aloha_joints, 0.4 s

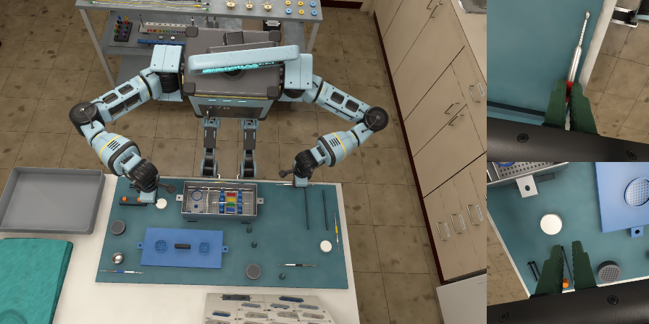R joints 116 53 -88 107 91 -92 -36, 491 -271 164, 1 0 -100, 100 0 1, 12. L joints 92 71 -91 133 70 -78 -25, 342 295 23, 0 -2 -100, -100 -2 0, 7. Torso joints 420. Base. Camera 976 4 1358, -48 4 -88, -2 100 5
[1.613, 1.239, -1.580, 2.320, 1.222, -1.364, -0.436, 0.06, 2.033, 0.928, -1.540, 1.863, 1.591, -1.609, -0.635, 0.11, 0.420, 0.000, 0.000, 0.000]

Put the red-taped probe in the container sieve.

[1.642, 1.242, -1.553, 2.342, 1.265, -1.402, -0.428, 0.00, 2.033, 0.929, -1.540, 1.864, 1.591, -1.609, -0.635, 0.11, 0.420, 0.000, 0.000, 0.000]
